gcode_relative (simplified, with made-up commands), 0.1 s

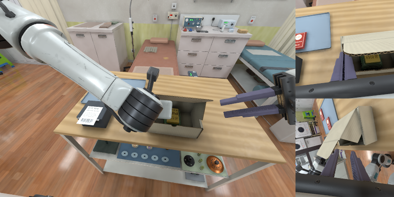R 430 -188 1006, 9 82 -57, -36 -50 -79, 34. L 451 59 937, 69 3 -72, 7 -100 2, 2. Base. Head 11 43. Camera 151 16 1268, 72 14 -68, 19 -98 0

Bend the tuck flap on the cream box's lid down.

T1 G91 G1 X0.5 Y1.0 Z1.8 A3.5 B2.4 C0.1 S33.8
T2 G91 G1 X0.0 Y0.0 Z0.0 A0.0 B0.0 C0.0 S0.3
